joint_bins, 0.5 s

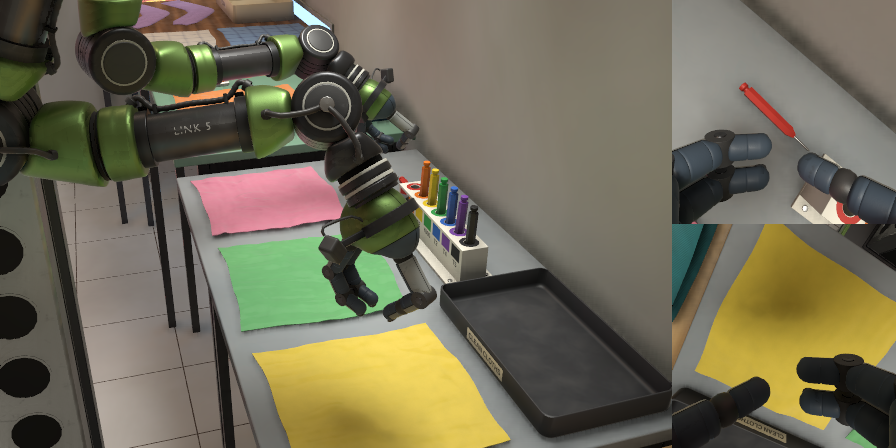R joints 10 -33 130 -29 -68 -132, 293 -308 147, 1 0 -100, -59 81 0, 17, tips 0 -18 129, 12 17 131, -12 17 131. L joints 14 -11 101 48 -54 85, 523 262 105, 48 11 -87, 54 -82 19, 17, tips 0 17 129, 12 -16 131, -12 -16 131. Torso joints 760. Base. Camera 48 -990 634, 25 85 -46, 96 -28 0

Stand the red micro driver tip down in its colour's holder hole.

128 128 128 128 128 128 35 128 128 128 128 128 128 128 128 128 126 142 114 94 148 211 34 128 128 128 128 128 128 128 128 128 128 128 128 128
